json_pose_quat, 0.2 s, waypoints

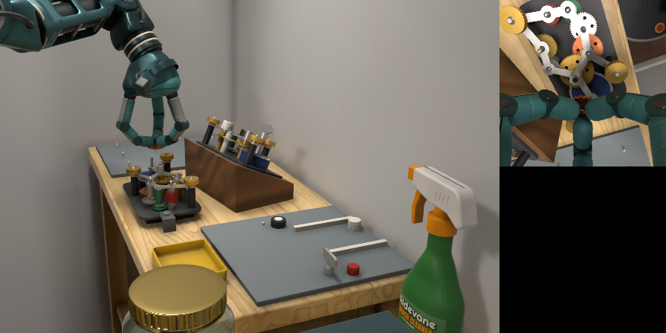R 304 223 101, 1 0 -100, -87 49 -1, 8, tips 0 -13 136, 10 6 136, -11 6 137. Base. Camera 458 -701 379, 1 95 -32, 100 -1 1
{"arm": {"position": [0.304, 0.223, 0.101], "rotation": [0.004, -0.504, 0.864, -0.003], "gripper": 0.008, "thumb": [0.000, -0.013, 0.136], "index": [0.010, 0.006, 0.136], "middle": [-0.011, 0.006, 0.137]}, "base": [0.000, 0.000, 0.000]}

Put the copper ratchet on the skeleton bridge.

{"arm": {"position": [0.294, 0.238, 0.087], "rotation": [0.004, -0.506, 0.863, 0.001], "gripper": 0.000, "thumb": [0.000, -0.008, 0.133], "index": [0.003, 0.002, 0.131], "middle": [-0.004, 0.001, 0.132]}}
